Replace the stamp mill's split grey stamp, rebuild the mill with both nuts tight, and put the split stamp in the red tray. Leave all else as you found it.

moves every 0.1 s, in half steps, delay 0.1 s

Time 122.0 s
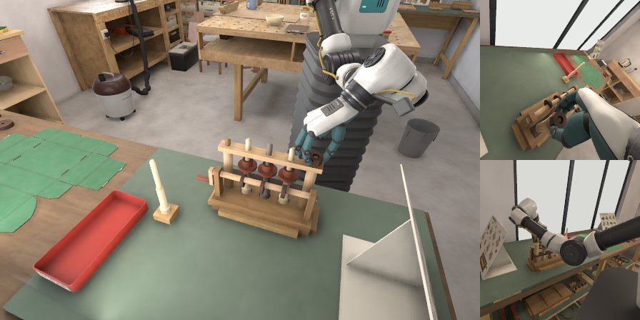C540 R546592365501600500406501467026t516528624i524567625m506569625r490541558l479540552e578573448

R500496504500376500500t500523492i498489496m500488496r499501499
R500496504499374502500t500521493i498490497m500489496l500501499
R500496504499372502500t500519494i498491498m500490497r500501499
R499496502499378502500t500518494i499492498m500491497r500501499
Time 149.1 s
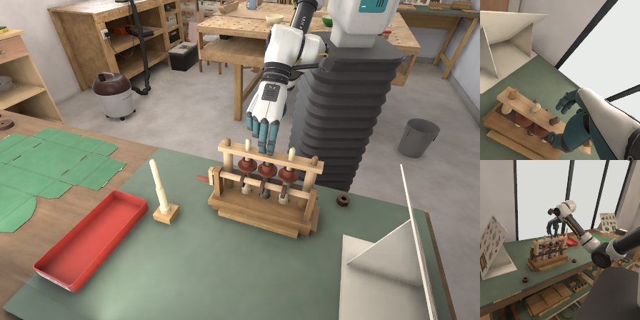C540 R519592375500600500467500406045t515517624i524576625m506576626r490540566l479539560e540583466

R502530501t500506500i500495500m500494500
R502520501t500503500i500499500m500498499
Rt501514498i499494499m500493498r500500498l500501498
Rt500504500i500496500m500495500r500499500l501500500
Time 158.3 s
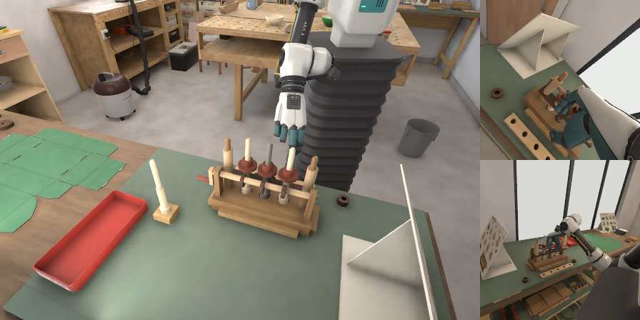C540 R538598388499600500497500400033t515525624i524570625m506574625r490540566l479539559e548592479

R532416418501466498500r500500501l500500501
R529432408500464500500
R527454407498466499500t500499500
R518502434498476499500
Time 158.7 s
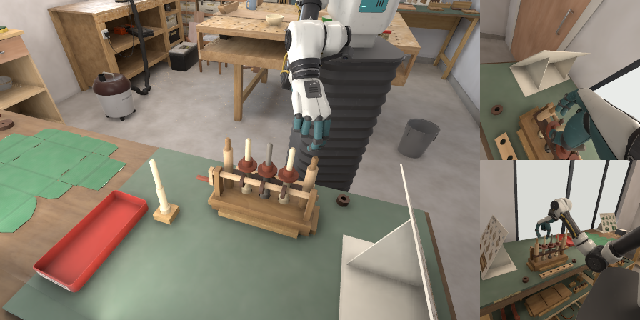C540 R544585370499600500522500402037t515521624i523573625m506573626r490540567l479539560e550581457

R510546467498488499500
R502562495
R501548503
R501524503
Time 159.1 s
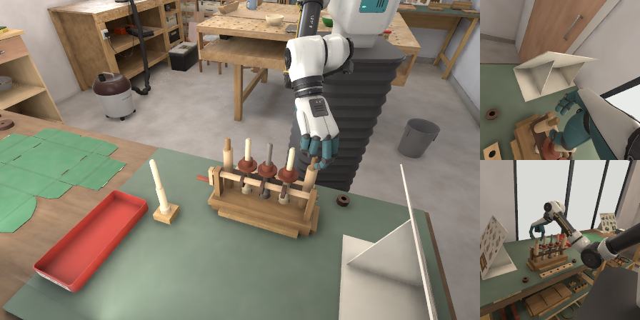C540 R545594366500600500527500404037t515521624i523573625m506573626r490540567l479539560e551581458

R504508502500500500500
hold
hold
hold
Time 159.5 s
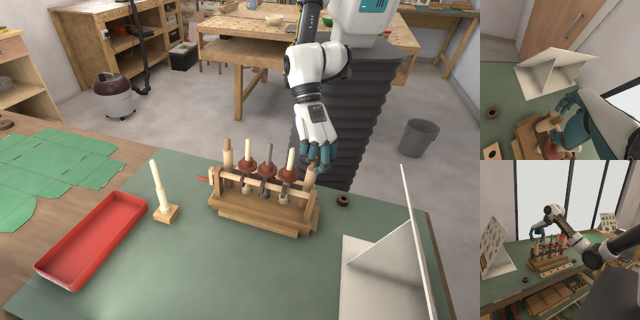C540 R545596366500600500527500404037t515521624i523573625m506573626r490540567l479539560e551581458

hold
hold
hold
R502496505
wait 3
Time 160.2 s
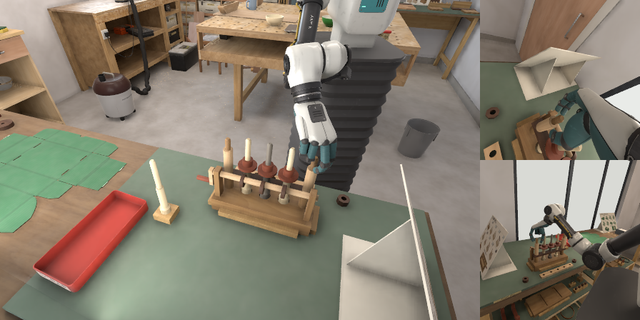C540 R545596366500600500527500404037t515521624i523573625m506573626r490540567l479539560e551582459

R501512503
R501528503
R500538504
R503532503t500505500i500495500m500494500
R503518503
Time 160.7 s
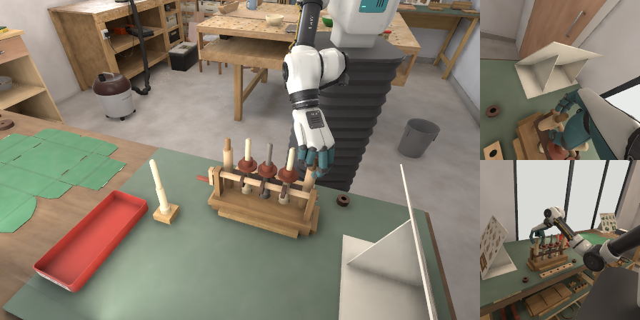C540 R545602366500600500527500404037t515521624i523573625m506573626r490540567l479539560e551583461

Rt500505500i500495500m500494500
Rt500504500i500495500m500495500
Rt500504500i500495500
Rt500501500i500499500m500499499
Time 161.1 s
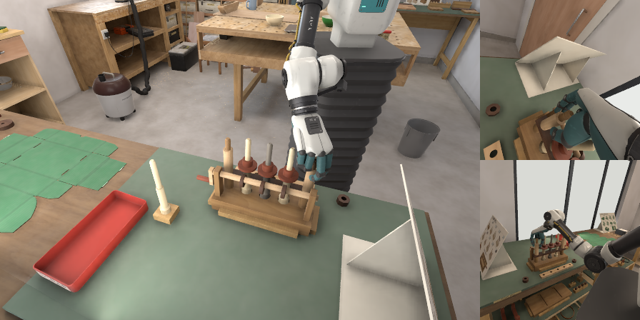C540 R545603366500600500527500404025t515527624i523566626m506566626r490540567l479539560e552584461

Rt500503499i500499499m500497498r500500499l500500499
Rt501506498i500497499m500495498r500500497l500500497
Rt501510497i499494498m499493498l501500497
Rr500500497
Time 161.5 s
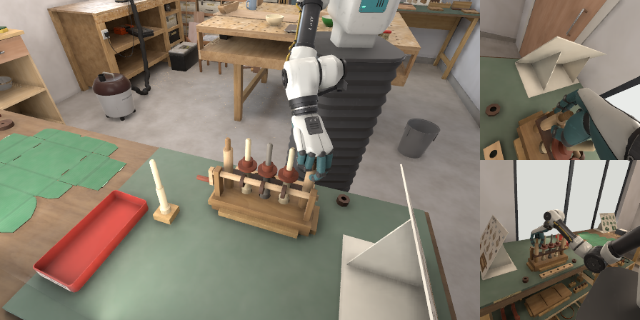C540 R545603366500600500527500404020t516531623i524565625m506565625r490540564l479539558e552584461

Rt500509498i499494499m500492498r500500497l501501497
Rr500500497
Rr500500497
Rr500500497l500500498
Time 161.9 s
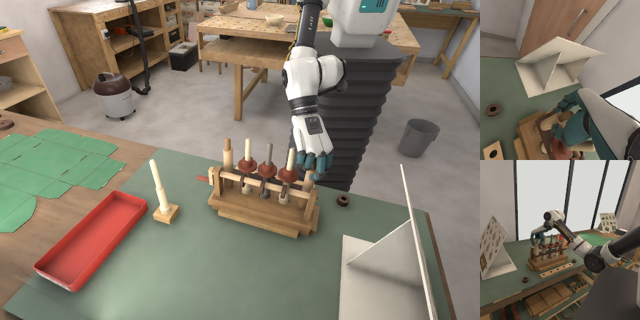C540 R545603366500600500527500404019t515531624i524565625m507565626r490540561l479540555e552584461

Rl500500498
Rm499493497r500501497l500500498
R501486503
R501468503t500508498l500501498
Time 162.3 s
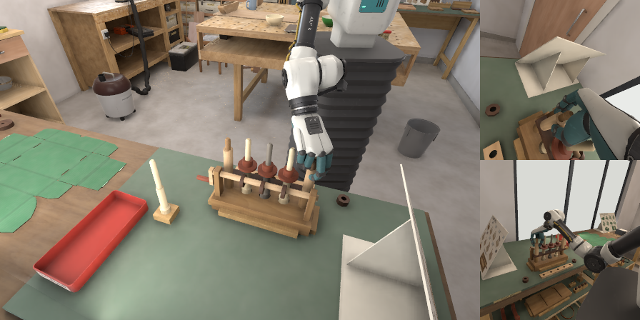C540 R545603366500600500527500404019t515531624i524564625m506565626r490540558l479540553e552584461

R501444503r499501499
R503426503
R503414503t500507498i499495498r500501499l500501499
R503410503t500506499i500496499m500494498r500501499
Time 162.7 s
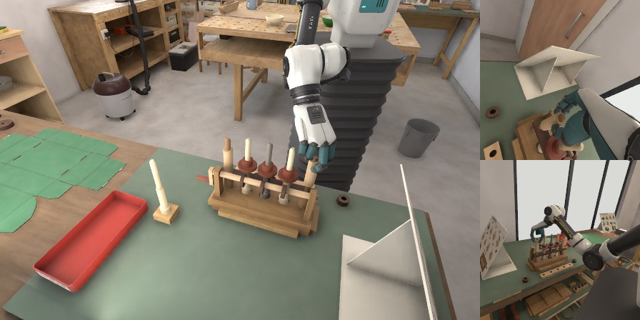C540 R545593366500600500527500404019t515531624i524564625m506565626r490541557l478541551e551580457

R501408503t500504499i500497499m500495498
R502412501t500506498r500501499
R503422503i499498499
R502436505t501509498i499497500m500495499
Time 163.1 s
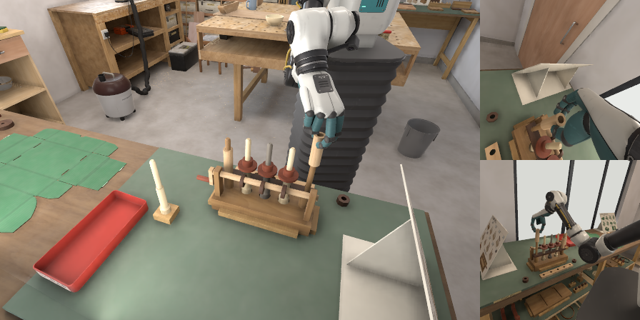C540 R545576366500600500527500404019t515530624i524563625m506564625r490542556l478542551e550574450

R503462514
R503490523
R504518537
R503544549t500505499i500497499l500500501
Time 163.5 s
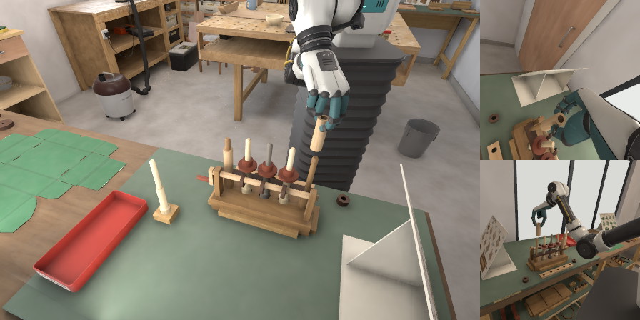C540 R545570369500600500527500404019t515530624i523564626m506564626r490543556l478542550e549575451

R504568556t500504499i500498499m500496498r500500501
R505588559t499503499r500499502l501499502
R505598559i500499500m500497499r500499503l501499503
R503600558t500504499i500499500r500499503
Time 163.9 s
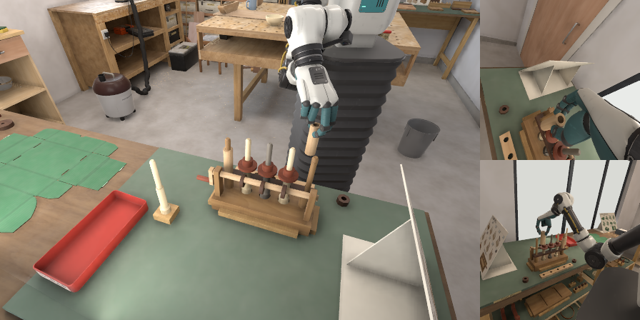C540 R545585380500600500527500404020t515529624i524563625m506563625r490542557l478541552e547586467

R503600558t500507499m500497499
R503602558i500498499
R503598549m500496498r499500499l500500499
R503592534t500504499m500496499
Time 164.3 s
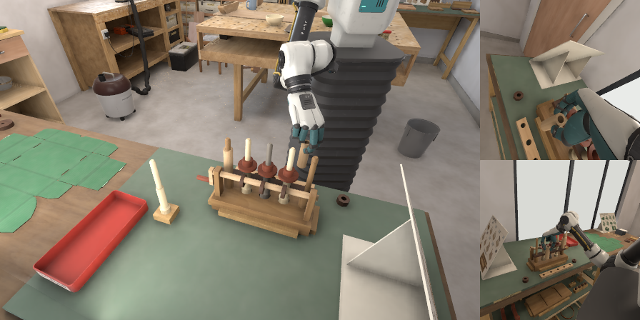C540 R545606391500600500527500404019t515530624i524563625m506564626r490541560l479541554e546594486

R503576519i499499500r499500500l501500500
R503556508r500500501l501500501
R504534502
R503514499t501504499
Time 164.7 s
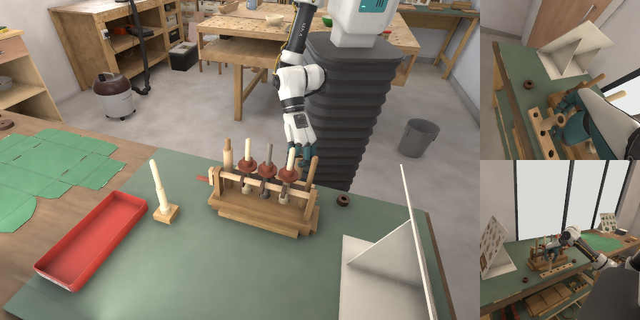C540 R545620395500600500527500404020t515529624i523564625m507564626r490541559l479541554e547595492

Rr500500501l500500501
Rt500503500
Rm500497499r500500501l500499501
Rt500503499
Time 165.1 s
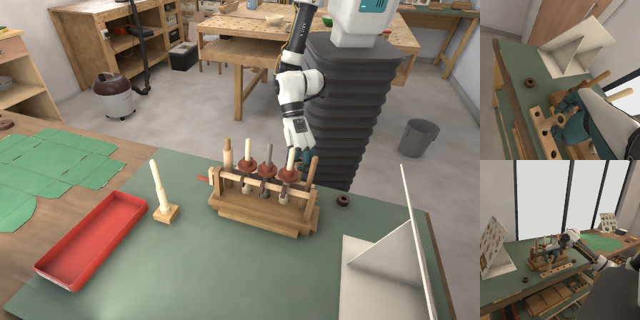C540 R545621394500600500527500404020t515529625i523564625m506563626r490541560l478541555e547595492

Ri500499500r500500501l501499501
Rt500502499r500499502
Rm500498499l501500501
Rt500504499m500497499
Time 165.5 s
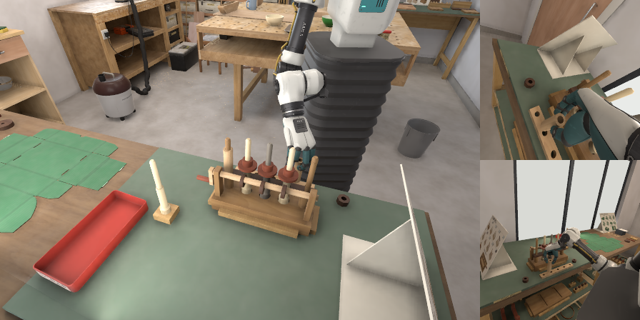C540 R545621394500600500527500404020t515528624i523563626m507563626r490541562l479539556e547595492

Rt500505499
Rt500506499r500501499l500500499
R503498499
Rt500505499r500501498
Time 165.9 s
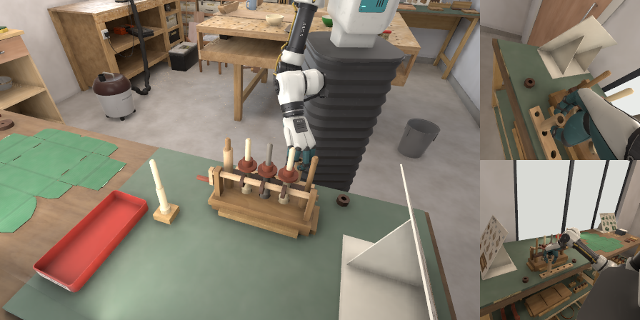C540 R545621394500600500527500404020t515529624i523563626m507563626r490541562l479540556e547595492

Rt500504499
Rt500503500
Rt500502500r500499501l500500501
R502500501m500498499
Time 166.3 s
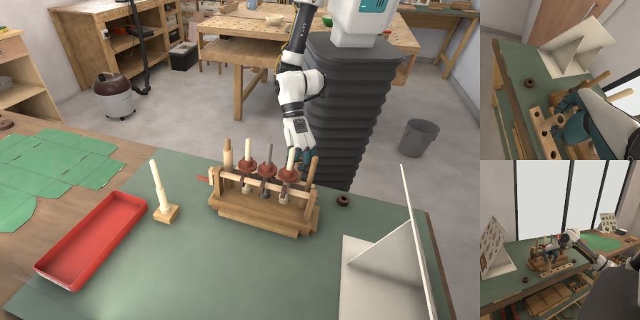C540 R546621394500600500527500404020t515528625i523563626m507563626r490541561l479539555e548595492

R502506501t500502499r500499502l500500502
R504514500i500500499r500500502
R504518500
R503516499t500501500i501500500m500499500
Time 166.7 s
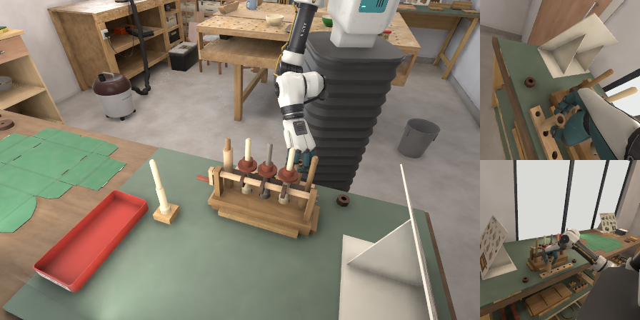C540 R546624394500600500527500404021t515528624i523563625m507563626r490541563l478539557e548596493

Ri500500501r500500499
Rt500499500i500501501m500501500
R502498501t500497500i499503500m500503500l500500499
Rt500495500i500505500m500506500
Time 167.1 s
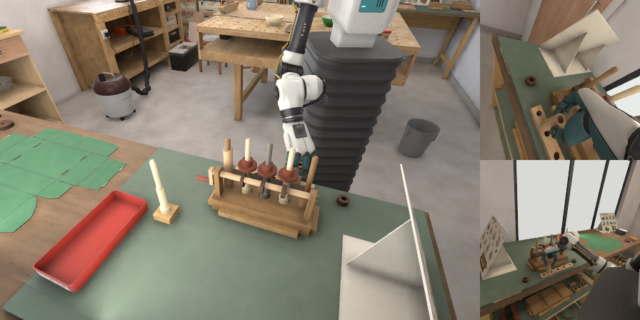C540 R546625394500600500527500404023t515527625i524565626m507565626r490541563l478539557e549596493

Rt500492500i500509500m500509500r500500502l500500501
Rt500495500i500507500
hold
Rr500500502l501500501
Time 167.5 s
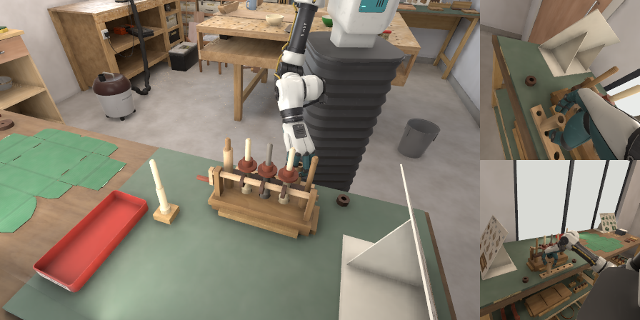C540 R546625394500600500527500404038t515520625i523573626m507574626r490540565l478539558e549596493

Rl501500501
Rt500501500m500499500
Rl500500501
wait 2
R502480501
R500460500500504500500
R487436499500514500500
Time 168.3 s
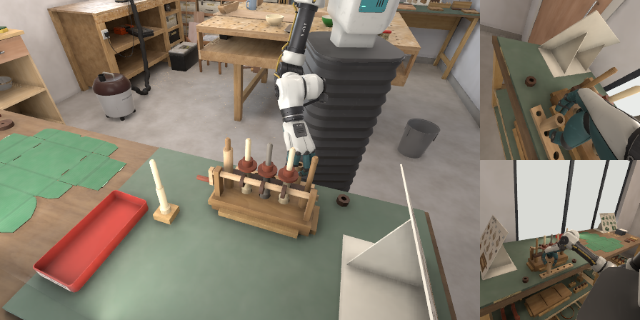C540 R546622394500600500526500404037t515521625i523573626m507573626r490540566l478539560e548596492

R473426501500526500500
R452428501500542500500
R436438501500558500500
R428444499502566501500
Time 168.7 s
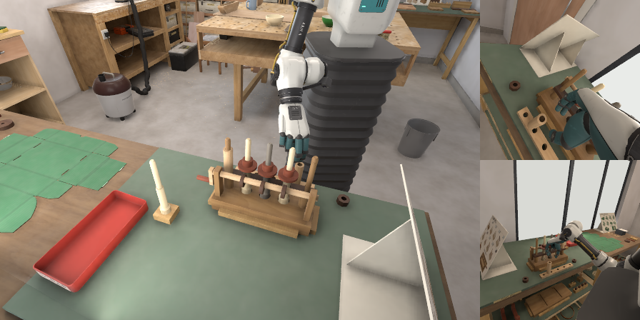C540 R537609394500600499499499400037t515521625i523573626m507573626r490540566l478539560e543594490

R428446501502568501500
R428444501499568502500
R428444499499568502500
R424444495502564501500
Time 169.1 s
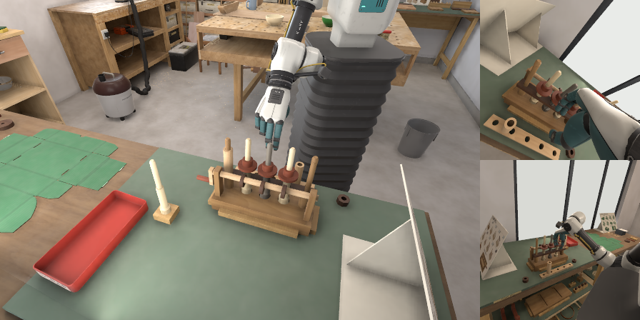C540 R522598394500600499454499411037t515521625i523573626m507573626r490540566l478539560e539591485

R417440490502560501500
R412440481501550503500
R412442471501536503500
R416458463500520500500
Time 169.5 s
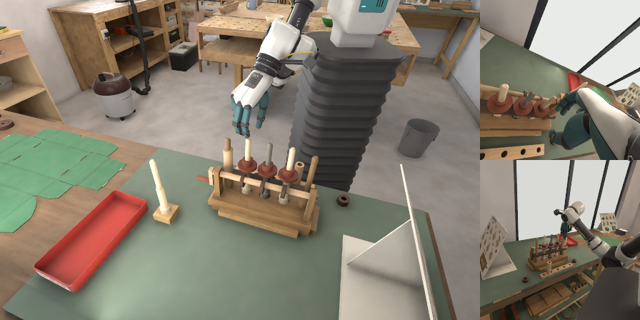C540 R504587390500600500426500432037t515521625i523573626m507573626r490540566l478539560e531583473

R425478461500508500500
R452518475
R481548489499500502500
R500556500
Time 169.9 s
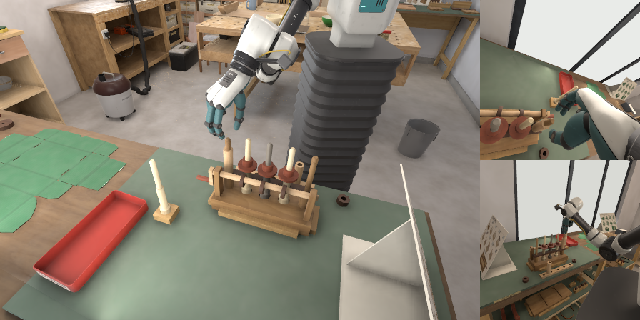C540 R493590384500600500424501435037t515521625i523573626m507573626r490540566l478539560e526579470

R505542502
R504520502
hold
hold
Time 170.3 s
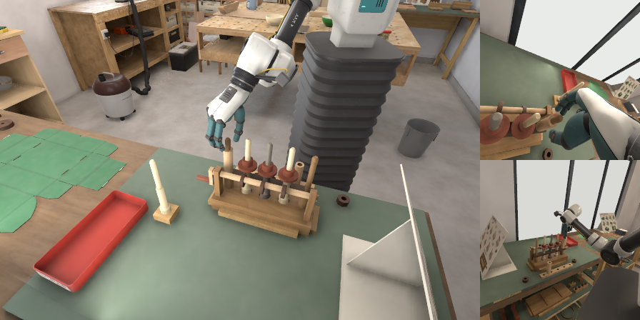C540 R493596384500600500424500435037t515521625i523573626m507573626r490540566l478539560e527581472

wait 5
R503496503
hold
hold
hold
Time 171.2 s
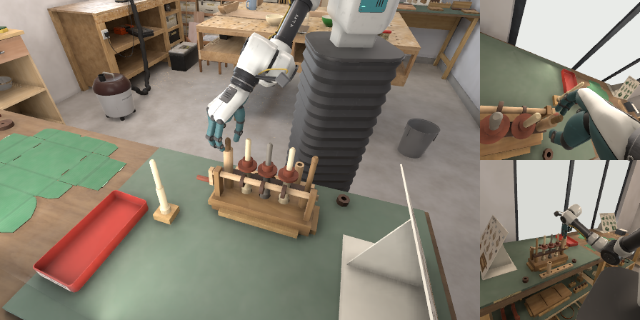C540 R493596385500600500424500435037t515521625i523573626m507573626r490540566l478539560e527581473

R504512502
R504528500
R504538500
R502530501t500506500i500494500m500494500
R501518503
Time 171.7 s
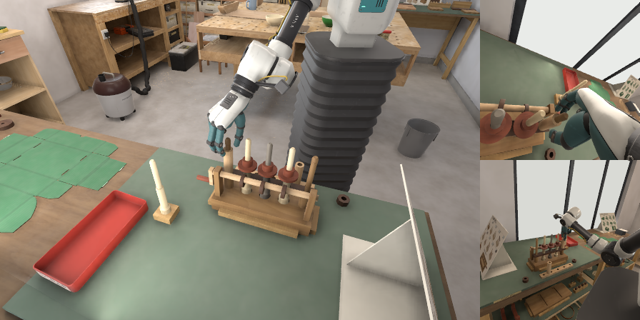C540 R494601384500600500424500435037t515521625i523573626m507572626r490540566l478539560e528583474

Ri500494500m500494500
Rt500505500i500494500m500495500
Rt500503499i500497499m499497499
Rt500507498i500496499m499496498r500500498l501500498
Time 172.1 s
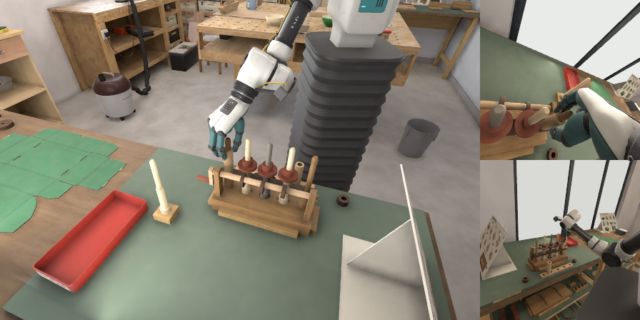C540 R494603384500600500424500435023t515528625i524566626m507565626r490540566l478539560e529583475

Rt501510497i499494498m499494497r500500497
Rt501510497l501500497
Rt501510497i499493498m500495498r500500497
Rr500500497l500500498
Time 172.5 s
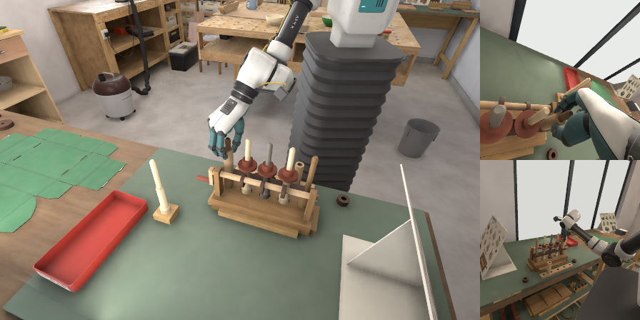C540 R494603384500600500424500435018t515531623i523565625m506563625r490540563l479539557e529583475

Rl500500498
Rr500500497l500500498
R502486501l500501498
R504468502
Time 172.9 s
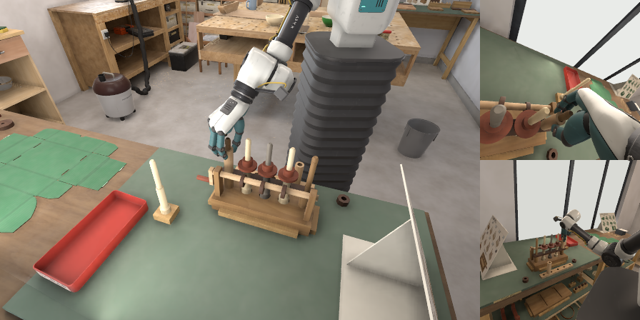C540 R494603384500600500424500435018t515531623i524565625m506563625r490540560l479540554e529583475

R504446502r500501497l500501498
R503428503
R501418503
R504414502r499501499l500501499
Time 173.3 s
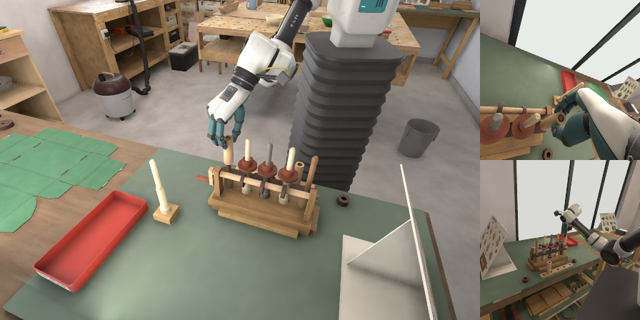C540 R494589384500600500424500435018t515531623i524565625m506563625r490541557l478541552e526579471

R504412502
R504414502
R503424503r500502499l500500499
R505440509
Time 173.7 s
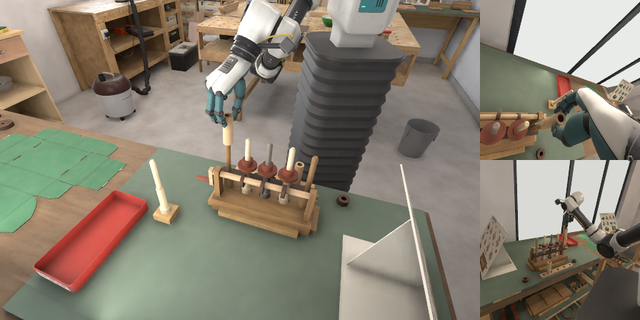C540 R494575384500600500424500435018t515531623i524565625m506563624r490542556l478542551e524574464

R508464517
R510490526
R516520538
R521544551
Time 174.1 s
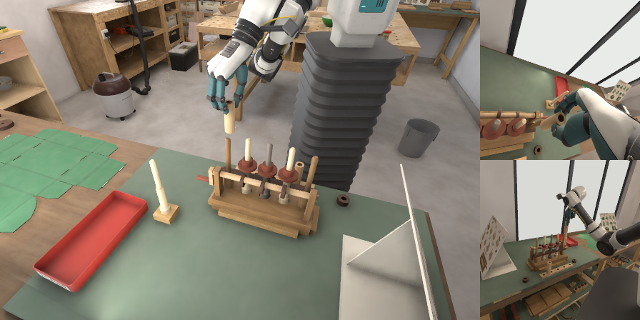C540 R495573389500600500424500435018t515531623i524565625m506563624r490543556l478541551e522574467

R525564559
R527578564
R527590562
R524594554
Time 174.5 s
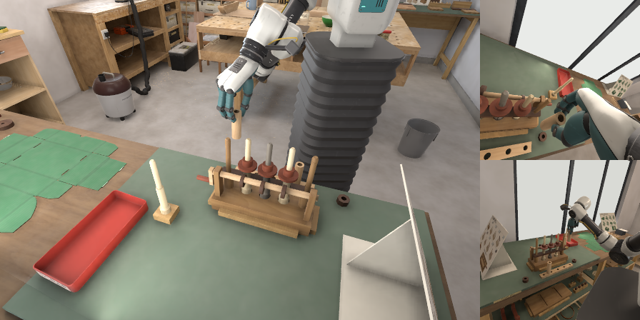C540 R500588401500600500424499435018t515531623i524565625m506563624r490543556l478541551e519582486

R521600546
R517602536
R514602528
R510594517
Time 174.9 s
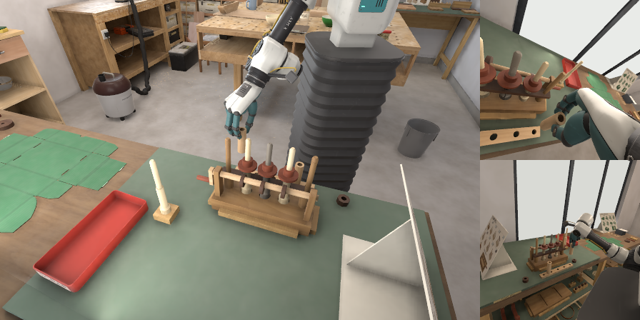C540 R503609409500600500424500435018t515531623i524565625m506563624r490543556l478541551e524587501

R505576509
R503554503
R502532501
hold
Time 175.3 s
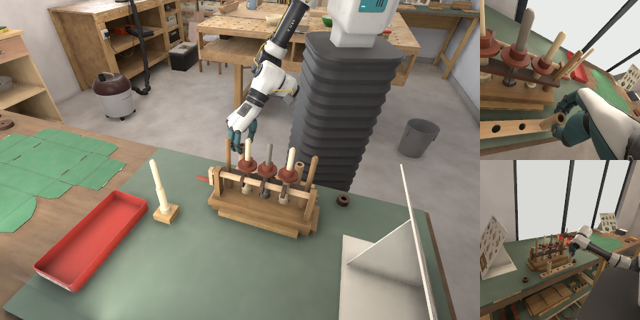C540 R504621410500600500424500435018t515531623i524565625m506563624r490543556l478541551e529590505

hold
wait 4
R501498498
hold
R502498496
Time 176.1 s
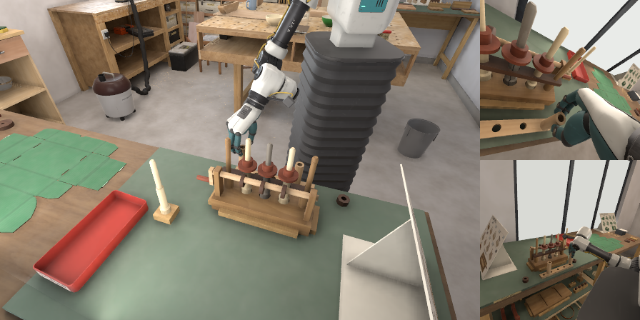C540 R504622410500600500424500435018t515531623i524565625m506563624r490543556l478541551e529590505

hold
hold
hold
R502506501
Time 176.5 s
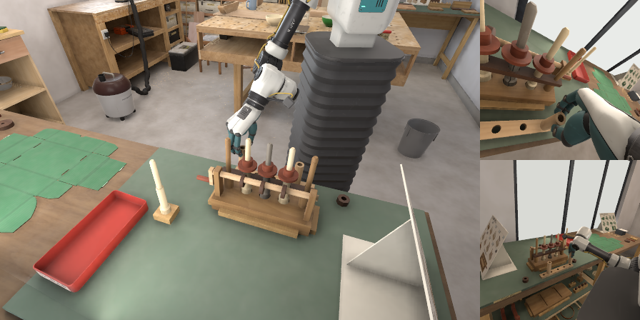C540 R504622409500600500424500435018t515531623i524565625m506563624r490543556l478541551e529590504

R503514503t500509498i499493498m500496499
R503518503
R502514501t500507499i499495499m500497500
R503508499t500503500i500499500m500499500
